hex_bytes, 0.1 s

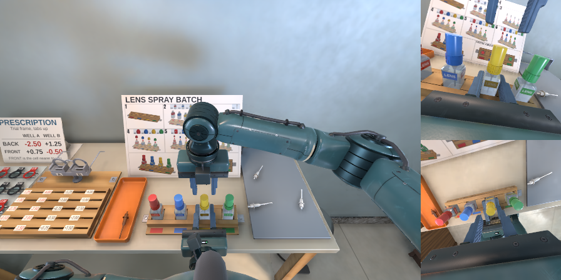R -16 408 287, 0 100 -1, 100 0 1, 37. L -17 511 288, -2 8 100, 100 0 2, 31. Base. Head 0 40. Camera 1361, 0 64 76, 100 0 0

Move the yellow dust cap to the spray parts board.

80E80084D800800800AA2800800800800800800CE5800800800800800
